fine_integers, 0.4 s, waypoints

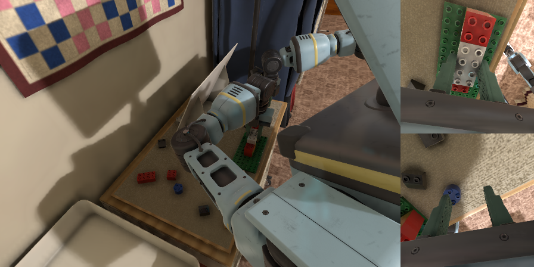R 559 -229 77, 0 -1 -100, 20 -98 1, 46. L 461 -73 76, 0 0 -100, -85 -52 0, 31. Base. Camera 51 396 668, 63 -36 -69, -55 -83 -7
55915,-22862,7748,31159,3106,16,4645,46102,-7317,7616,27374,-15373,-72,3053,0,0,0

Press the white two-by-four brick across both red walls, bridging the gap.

55977,-22879,7698,31163,3107,6,4645,46103,-7319,6216,27387,-15368,-104,0,4,-19,0
